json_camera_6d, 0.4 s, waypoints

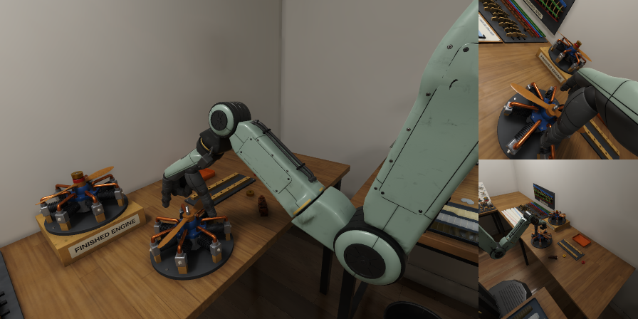R -132 120 638, 4 92 39, -93 -11 35, 82, tips 19 -13 147, 20 124 149, 8 53 90, -13 49 79. Base. Camera 475, -5 -92 -38
{"arm": {"position": [-0.132, 0.120, 0.638], "rotation": [-0.369, 0.378, -0.849, -0.928, -0.112, 0.354], "gripper": 0.082, "thumb": [0.019, -0.013, 0.147], "index": [0.020, 0.124, 0.149], "middle": [0.008, 0.053, 0.090], "ring": [-0.013, 0.049, 0.079]}, "base": [0.000, 0.000, 0.000]}

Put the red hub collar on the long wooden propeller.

{"arm": {"position": [-0.123, 0.114, 0.655], "rotation": [-0.377, 0.377, -0.846, -0.926, -0.117, 0.360], "gripper": 0.065, "thumb": [0.019, 0.001, 0.149], "index": [0.020, 0.115, 0.150], "middle": [0.008, 0.053, 0.090], "ring": [-0.013, 0.048, 0.079]}, "base": [-0.001, 0.000, 0.000]}
